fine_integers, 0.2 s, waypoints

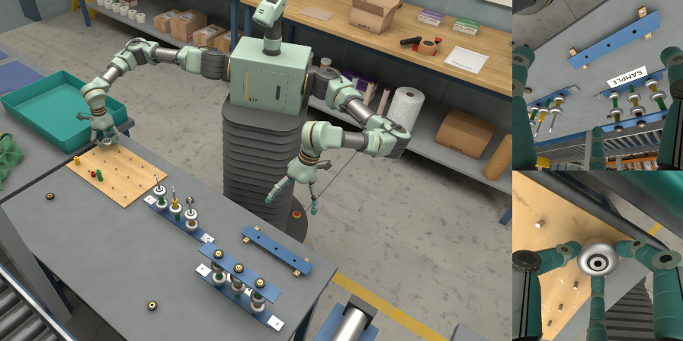R 229 -644 27, 0 0 -100, -92 39 0, 44, tips 0 -30 146, 27 16 146, -25 14 147. L 505 182 232, 13 -17 -98, 39 91 -11, 142, tips 0 82 147, 71 -41 147, -71 -41 147. Base. Camera 1323 220 1136, -70 -13 -70, -24 97 5
22855,-64406,2673,-17339,26177,24,4409,0,-3031,14646,2692,1565,14634,-2485,1435,14655,50484,18217,23218,5851,29196,-2098,14210,0,8202,14656,7109,-4105,14653,-7110,-4103,14653,0,0,0

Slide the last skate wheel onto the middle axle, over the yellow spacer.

24583,-61983,5598,-17338,26179,28,2912,0,-2209,14398,1666,1007,14288,-1398,827,14271,50458,18265,23227,5847,29191,-2129,14210,0,8202,14656,7109,-4105,14653,-7110,-4103,14653,-1,0,0
